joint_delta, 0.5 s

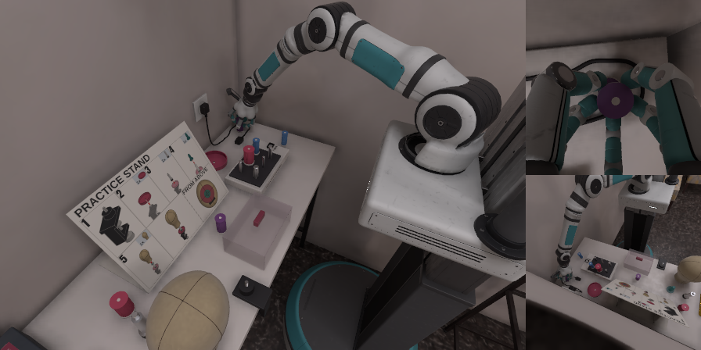R joints 25 72 66 1 15 123, 751 -322 54, 41 -19 -89, -80 -54 -26, 31, tips 0 -25 146, 25 -8 146, 13 18 146, -14 19 145, -22 -7 146. Torso joints 836. Base. Camera 204 607 772, 30 -65 -70, -90 -44 3

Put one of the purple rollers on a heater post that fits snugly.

R494365649490494509484t500510495i485504492m492489493r507489494l516506491 B500500500
